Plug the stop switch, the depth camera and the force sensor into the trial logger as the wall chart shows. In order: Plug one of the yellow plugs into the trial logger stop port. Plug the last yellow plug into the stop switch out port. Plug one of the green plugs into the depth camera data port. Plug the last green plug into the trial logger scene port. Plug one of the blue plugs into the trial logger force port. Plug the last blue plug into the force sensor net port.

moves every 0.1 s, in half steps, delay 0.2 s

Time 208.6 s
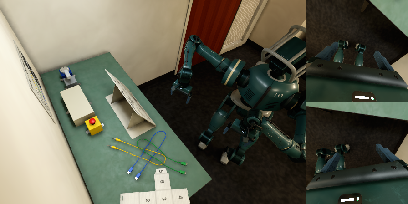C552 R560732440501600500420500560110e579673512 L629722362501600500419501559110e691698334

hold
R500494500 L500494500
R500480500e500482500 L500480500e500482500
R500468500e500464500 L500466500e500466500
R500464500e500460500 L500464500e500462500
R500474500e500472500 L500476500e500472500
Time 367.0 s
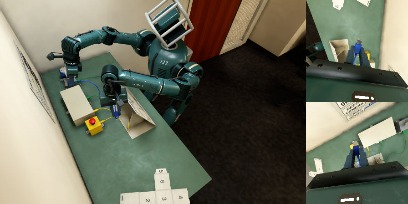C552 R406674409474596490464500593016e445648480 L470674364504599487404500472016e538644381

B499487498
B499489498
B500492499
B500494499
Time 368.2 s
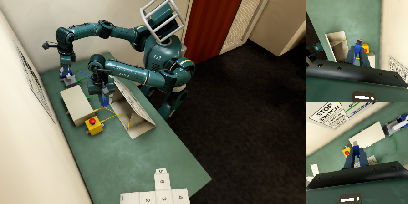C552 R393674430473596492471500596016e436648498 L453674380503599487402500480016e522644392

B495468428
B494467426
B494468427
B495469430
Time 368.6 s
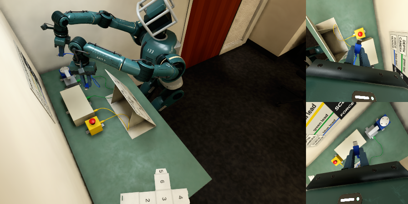C552 R376674470472596497491500600016e432648529 L425674410500599486400500499016e495644408

B496472436
B496476445
B497481456
B498486467
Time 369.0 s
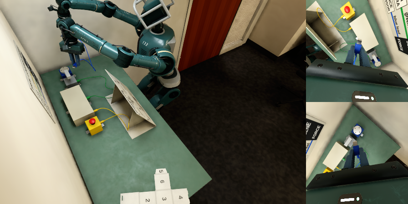C552 R367674517472596503512500599016e434648563 L403674448497599486402500520016e471644431

B499492481
hold
hold
hold
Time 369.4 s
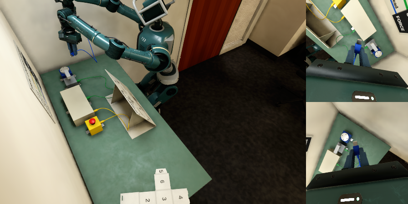C552 R366674540473596506522500598016e438648578 L395674468496599486405500530016e461644444

hold
hold
hold
hold
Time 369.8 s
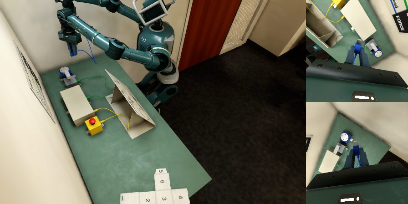C552 R366674540473596506522500598016e438648578 L395674467496599487405500530016e461644443

hold
hold
hold
hold
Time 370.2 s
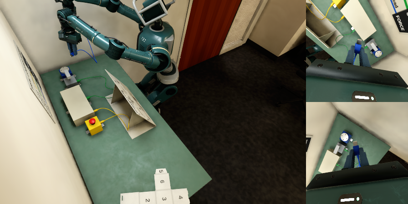C552 R366674540473596506522500598016e438648578 L395674467496599487405500530016e461644444

hold
hold
R498516498500494500500 L500518502500506500500
R495536495500486500500 L502538502502512500500
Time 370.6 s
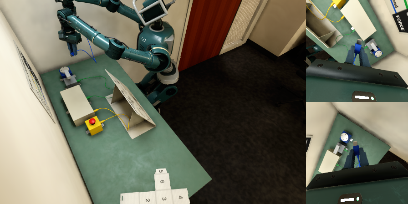C552 R366674540473596506522500598016e438648578 L395674467496599487405500530016e461644444

R490560492500478500500 L502562502502518500500
R488574491500472502500 L503578503502524500500
R485582489498468502500 L503588505503528497500
R485586489498468500500e482536531 L503592505503530497500e501536469
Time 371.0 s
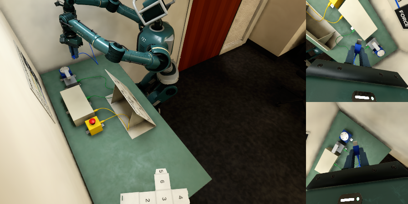C552 R365681539472596504513500599016e436651583 L395682467495599488407500538016e461648439

R485588489500466500500 L503594505504530499500e503534470
R487590487500466502500 L505594505504530499500
R487590489498466502500 L505594505503528497500
R485588489498466502500 L503594505502528498500
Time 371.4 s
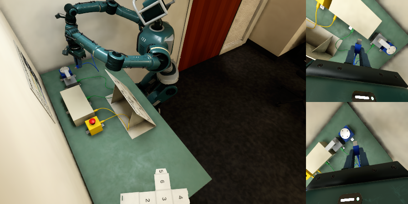C552 R362700537472596497488500599016e432659589 L396702468494599491418500557016e461656432

R485592489500466500500 L505594505502528498500
R485592489500468502500e491548498 L505592503502526500500e495538489
R486598491498470502500e492550500 L503594503502524500500e496536493
R485600495497474503500e494554501 L503594503502518500500e495538495
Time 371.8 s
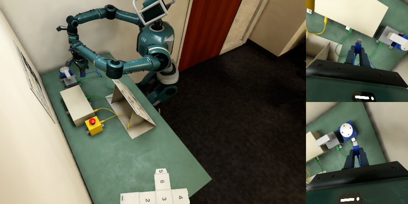C552 R359720534473596489463500593016e429670592 L397722470494600494432500573016e460666428

R484600502497482505500 L502590502502512500500
R483592506497490507500 L502584502
R485578507497496507500 L500572500500502500500
R487564507497500505500 L500560500
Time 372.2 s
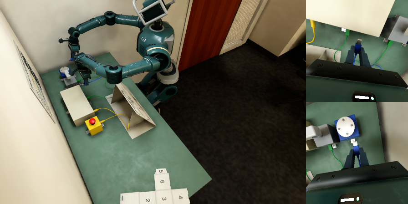C552 R356742533474595483446500584016e428682591 L397742470494600496443500582016e459674427

R491548506497500503500 L500544500
R495534505497500503500 L500530500500500500500
R497518503 L500516500
hold
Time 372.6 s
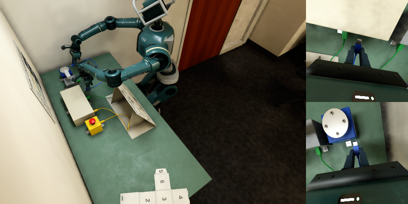C552 R354756534471593480444500583016e428691591 L398756470494600496444500583016e458681428

hold
hold
hold
hold
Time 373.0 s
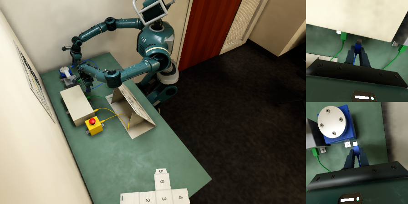C552 R353759535470593479444500583016e428692592 L398758470494600496444500583016e457682428

L494504510
L488508519
L483512526e480504527
L482514527e480500529
Re500492498 L481514525e484506528
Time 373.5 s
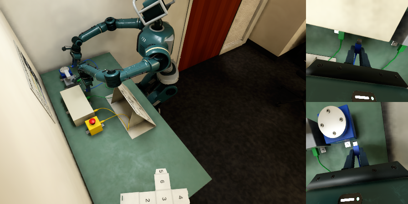C552 R353758535470593479444500583016e428692592 L396759472495600496444500583016e456683430

L484516520
L487516515
L490514510
L491508504
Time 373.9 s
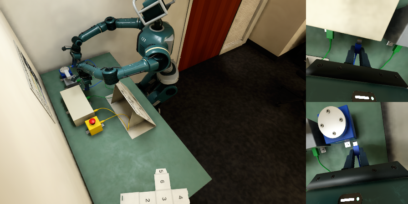C552 R353758535470593479444500583016e428691591 L392762477494600496444500583016e452684436

L491504498
hold
hold
hold
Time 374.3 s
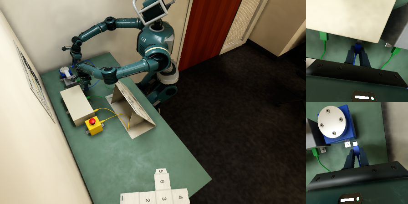C552 R353758535470593479444500583016e428691591 L390764478494600496444500583016e450686438

hold
hold
L500500498
L497500497
L493500495
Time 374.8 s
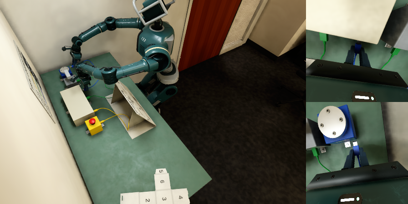C552 R353758535470593479444500583016e428692591 L390764478494600496444500583016e450686438

L493500495
L492500494
L492498494
L492500494
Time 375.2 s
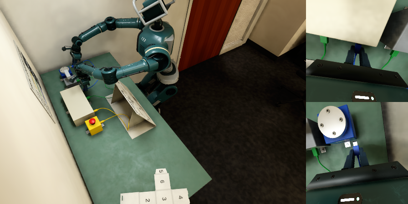C552 R353758535470593479444500583016e428692591 L389764477494600496444500583016e450686438

L492500494
L490500492
L490500492
L490500492
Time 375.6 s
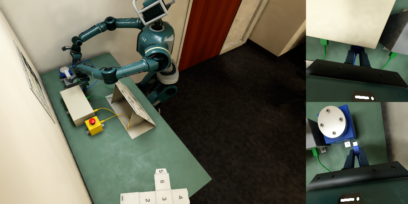C552 R353758535470593479444500583016e428692591 L388764477495600497444500583016e450687439

L488500491
L487500489
L485500487
L487500489
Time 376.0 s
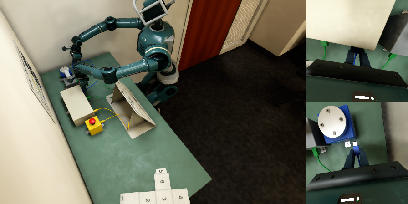C552 R353758535470593479444500583016e428691591 L387764476495600497444500583016e450687439

L485500489
L483500488
L480500484
L498502498500500500500
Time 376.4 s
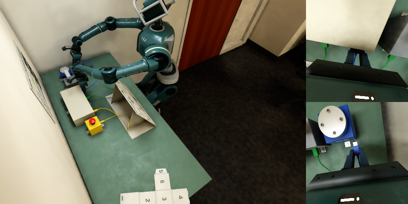C552 R353758535470593479444500583016e428692591 L386764476496600497444500583016e450688440

L500502498498500502500
hold
hold
hold
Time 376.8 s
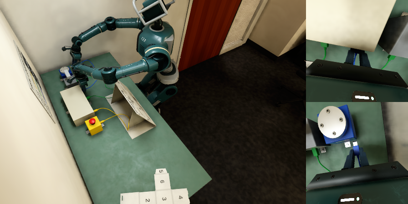C552 R353759535470593479444500583016e428692591 L386764476496600497444500583016e450687440

hold
L500500498499500504500
L502500500
hold
hold
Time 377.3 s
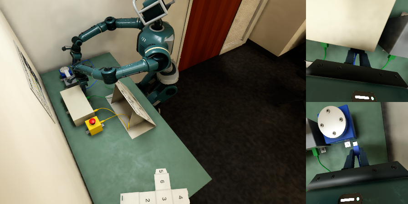C552 R353758535470593479444500583016e428692591 L386764476495600497444500583016e450687439

hold
R506504492
R512508483
R517512476
R518512473
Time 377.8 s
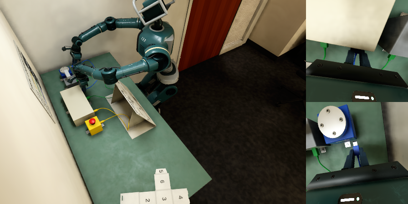C552 R353759534470593479444501583016e428692591 L386764476494600496444499583016e450687439

R517514476
R514516480
R509516486
R505514487
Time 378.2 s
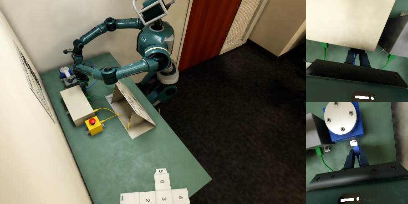C552 R357762529470593479444501583016e428693590 L386764476494600496444499583016e450687439

R500508490
R496502493
hold
R498500500
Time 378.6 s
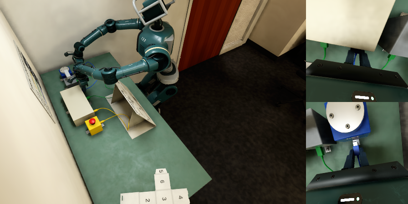C552 R358765526470593479444500583016e428694587 L386764476494600496444499583016e450687439

hold
hold
hold
hold
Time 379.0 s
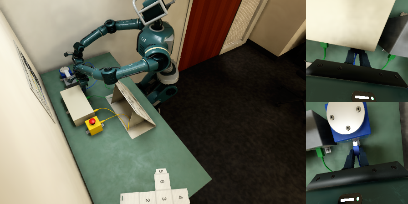C552 R358765526470593479444500583016e428695586 L386764476494600496444499583016e450687439

R500498498502500502500
R497498497
R495500495
R493502495
R492500494
R493498495
